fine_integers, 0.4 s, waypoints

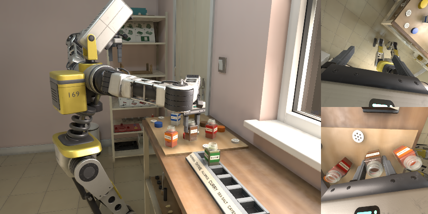R 361 -323 85, 0 0 -100, -99 14 0, 44. L 280 259 360, 0 0 -100, 0 -100 0, 110. Base. Camera -340 -1083 452, 56 79 -25, 82 -58 0
36106,-32329,8492,-20572,23713,28,4356,28043,25929,35991,31409,12,9,11000,0,0,0

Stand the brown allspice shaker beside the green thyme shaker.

33871,-37761,14209,-19960,24199,14,3352,28018,25937,35997,31409,12,14,11000,-2,2,2
